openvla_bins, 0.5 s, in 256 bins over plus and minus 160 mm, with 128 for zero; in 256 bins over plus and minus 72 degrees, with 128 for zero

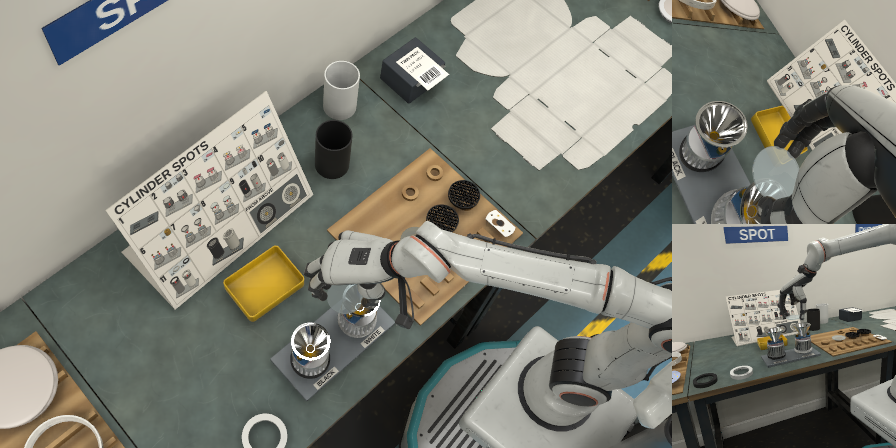R 19 139 1476, -3 43 90, -96 -26 9, 65, tips 21 24 176, 34 110 178, 9 110 178, -14 60 80, -31 60 72. Base. Camera 1566, 4 -45 -89

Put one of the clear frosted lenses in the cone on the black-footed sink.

85 178 110 129 122 117 94 128 128 128 128 128 128 128 128 128 128 128 128 128 128 128 128 128 128
